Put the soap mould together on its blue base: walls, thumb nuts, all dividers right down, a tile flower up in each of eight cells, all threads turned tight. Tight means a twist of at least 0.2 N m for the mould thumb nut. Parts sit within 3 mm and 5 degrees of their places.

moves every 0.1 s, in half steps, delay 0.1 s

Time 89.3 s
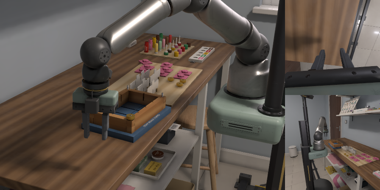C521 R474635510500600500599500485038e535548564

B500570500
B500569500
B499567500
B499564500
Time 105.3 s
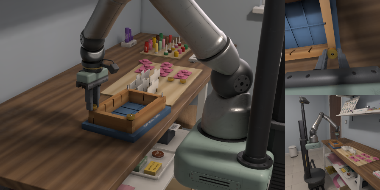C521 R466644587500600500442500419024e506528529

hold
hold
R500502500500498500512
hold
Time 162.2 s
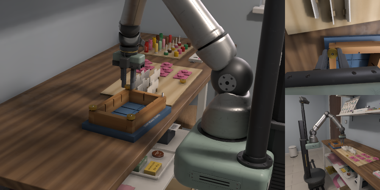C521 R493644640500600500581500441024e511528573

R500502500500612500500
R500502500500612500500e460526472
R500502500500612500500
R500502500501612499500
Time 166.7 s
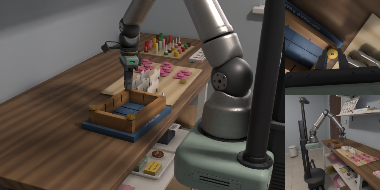C521 R493644640500600500471500596025e530522587

R500500500500500500500
R500500500500504500494
R500500500500522500500
R500500500500546500500
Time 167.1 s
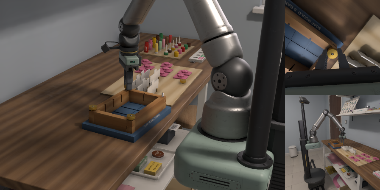C521 R493644640500600500477500597024e529522587

R500500500500574500500
R500500500500596500500
R500500500500604500500
R500500500500606500500
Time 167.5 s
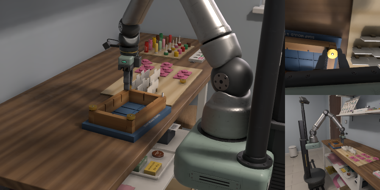C521 R493644640500600500543500590024e525523583

R500500500500608500500e467508474
R500500500500608500500
R500500500500608500500
R500500500500608500500
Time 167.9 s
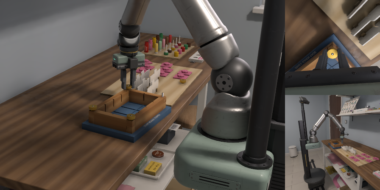C521 R493644640500600500596500528024e518525578

R500500500501608499500
R500500500501606499500
R500500500500606500500
R500500500500608500500
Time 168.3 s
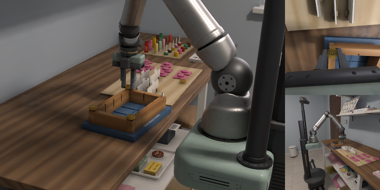C521 R493644640500600500586500449024e511528573

R500500500500608500500
R500500500500606500500e461524473
R500500500500606500500
R500500500501608499500
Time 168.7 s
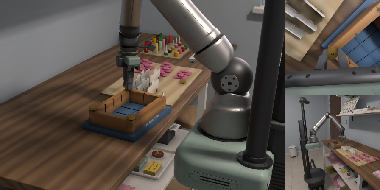C521 R493644640500600500520500402024e503532568

R500500500501608499500
R500500500500604500500
R500500500500584500500
R500500500500560500500
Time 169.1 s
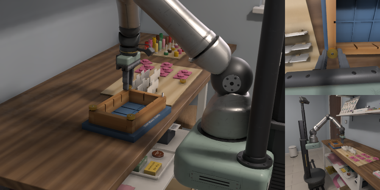C521 R493644640500600500449500414026e497538564

R500500500500534500490
R501500499500512500490
hold
hold
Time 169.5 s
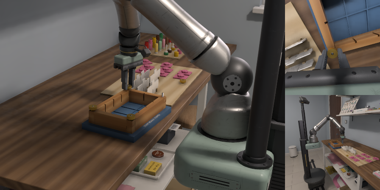C521 R493644640500600500437500422026e496539563

hold
hold
R501500499500500500512
hold
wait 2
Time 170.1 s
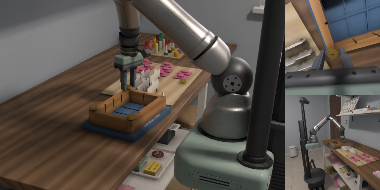C521 R493644640500600500437500422038e496539563

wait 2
R500476503
R504454507500494500500
R523458525500468500500
R545472551500440500500
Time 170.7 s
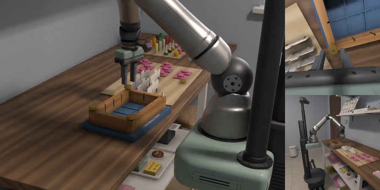C521 R495637643500600500446500416038e500535564

R559486568499422499500
R563494572500412500504e538494575
R566500575500408500500
R567500577500408500500
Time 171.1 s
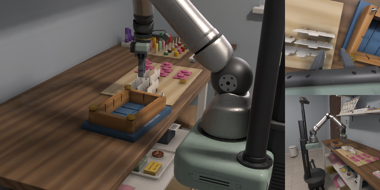C521 R509635659500600500508500400042e508533580

R566500578500408500500
R567500577500406500500
R566500575500406500500
R566500575501408501500
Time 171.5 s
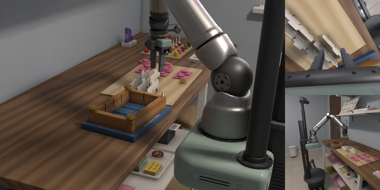C521 R524635676500600500571499430042e520534596

R566500575501408501500
R566500575500408500500
R565500574500410500500
R563502572500412500500
